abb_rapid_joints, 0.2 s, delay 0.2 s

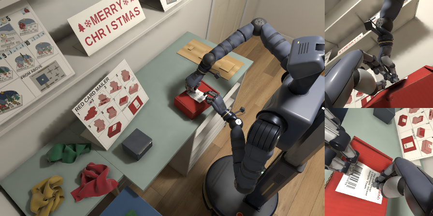R joints 101 27 -118 98 99 -34 -3, 517 -22 942, -2 -8 -100, 37 93 -9, 0, tips 12 49 120, 20 43 123, 3 49 122, -13 51 121, -27 52 109. L joints -10 13 -52 121 84 42 -96, 423 -7 978, 92 -14 -37, -36 8 -93, 20, tips 15 -29 124, 24 -64 125, 6 -65 126, -10 -40 66, -21 -40 60. Torso joints 718. Base. Camera 82 852 2033, 37 -48 -79, -79 -61 0
T_ROB_R: MoveAbsJ [101.4,27.3,-118.5,97.8,98.6,-33.9,-2.8], vmax, fine, tool0;
T_ROB_R: g_MoveTo 0.0;
T_ROB_R: Set_thumb [12.0,48.6,120.2];
T_ROB_R: Set_index [20.1,42.5,122.5];
T_ROB_R: Set_middle [3.2,48.5,122.3];
T_ROB_R: Set_ring [-12.7,50.7,121.5];
T_ROB_R: Set_little [-27.1,52.4,109.4];
T_ROB_L: MoveAbsJ [-10.0,13.2,-51.5,120.9,83.8,41.9,-96.4], vmax, fine, tool0;
T_ROB_L: g_MoveTo 20.3;
T_ROB_L: Set_thumb [15.1,-29.2,123.9];
T_ROB_L: Set_index [23.6,-64.4,125.4];
T_ROB_L: Set_middle [6.2,-64.5,125.5];
T_ROB_L: Set_ring [-9.9,-39.9,65.9];
T_ROB_L: Set_little [-21.1,-39.6,59.6];
Set_torso [717.7];
Set_base [0.0,0.0,0.0];

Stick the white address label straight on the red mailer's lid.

T_ROB_R: MoveAbsJ [99.7,27.1,-119.0,96.8,98.9,-33.8,-4.0], vmax, fine, tool0;
T_ROB_R: Set_thumb [20.5,80.9,98.6];
T_ROB_R: Set_index [19.8,27.4,113.8];
T_ROB_R: Set_middle [4.7,39.9,119.5];
T_ROB_R: Set_ring [-12.8,51.9,121.8];
T_ROB_R: Set_little [-27.5,53.3,109.4];
T_ROB_L: MoveAbsJ [-9.3,12.8,-51.0,120.3,84.5,41.5,-96.6], vmax, fine, tool0;
T_ROB_L: g_MoveTo 19.9;
T_ROB_L: Set_thumb [15.2,-29.1,123.9];
T_ROB_L: Set_index [23.5,-64.6,125.4];
T_ROB_L: Set_ring [-9.9,-39.9,65.5];
T_ROB_L: Set_little [-21.8,-39.7,59.1];
Set_torso [716.7];
Set_base [0.1,0.0,0.0];
